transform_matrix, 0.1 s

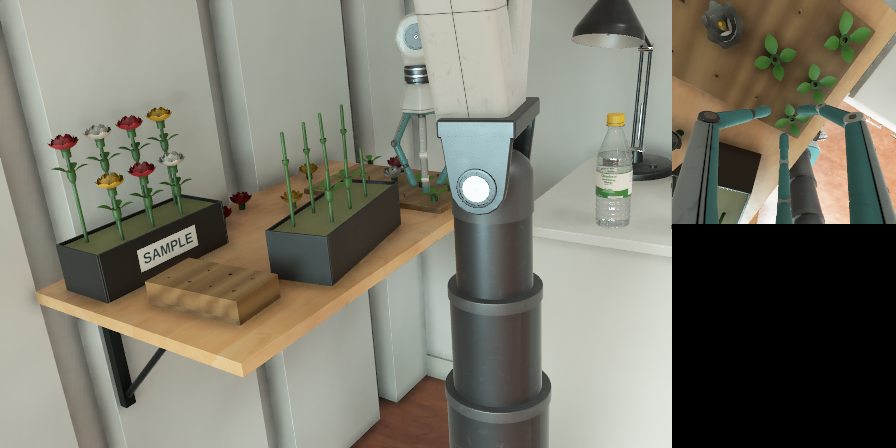R 261 -469 48, 0 0 -100, -98 20 0, 46, tips 0 -29 199, 26 15 199, -26 15 199. Base. Camera -235 845 498, 45 -82 -35, -89 -44 -10
matrix: -0.196 -0.981 0.001 0.261 -0.981 0.196 0.003 -0.469 -0.003 0.000 -1.000 0.048; gripper: 0.046; thumb: 0.000 -0.029 0.199; index: 0.026 0.015 0.199; middle: -0.026 0.015 0.199
base: 0.000 0.000 0.000

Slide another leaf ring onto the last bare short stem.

matrix: -0.196 -0.981 0.003 0.262 -0.981 0.196 0.003 -0.469 -0.004 -0.002 -1.000 0.030; gripper: 0.047; index: 0.025 0.015 0.199
